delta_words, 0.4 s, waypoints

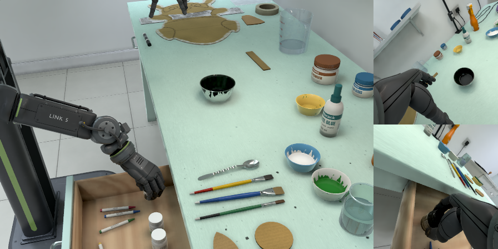R -124 695 694, 0 100 0, 93 0 -37, 29, tips 13 18 104, 18 61 105, 4 59 105, -10 54 102, -23 55 92. L -70 372 1093, 0 100 0, -98 0 -21, 81, tips 13 10 103, 18 -89 104, 3 -90 105, -11 -90 102, -24 -88 86. Camera 749, -2 58 81, 100 4 0

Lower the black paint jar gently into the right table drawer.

R left 1 down 28 tipaway 0 close 15t501514497i499490498m500496499r500501500l500501500 L right 0 tipaway 0
